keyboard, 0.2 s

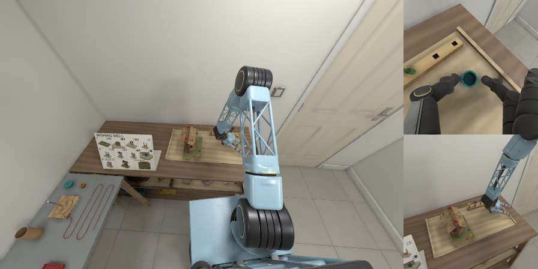R 270 946 711, 52 80 30, 64 -13 -76, 48, tips 0 -37 176, 30 122 159, 0 34 178, -30 121 160. Camera 998, 0 76 64, 100 0 0

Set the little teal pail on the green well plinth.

> d1 f11 w1 x9 thumb 0 3 0 middle 0 -3 0
